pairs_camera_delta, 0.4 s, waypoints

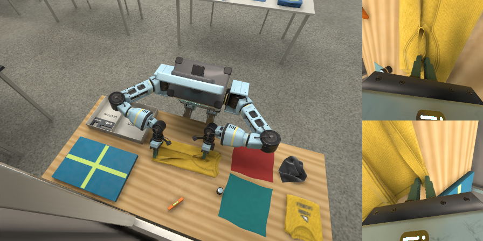R -167 228 1169, -17 90 40, -29 35 -89, 13. L 147 232 1149, -13 85 51, 30 -46 84, 9. Base. Camera 1136, -2 -54 -84

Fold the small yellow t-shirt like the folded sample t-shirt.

R: position x=+5 y=-10 z=+6 rotation rx=+8.4 ry=+2.4 rz=-1.6 grip=+23 | L: position x=+5 y=-12 z=+6 rotation rx=+6.2 ry=+1.7 rz=-1.2 grip=+27 | base forward=+0 left=+0 turn_left=+0.0
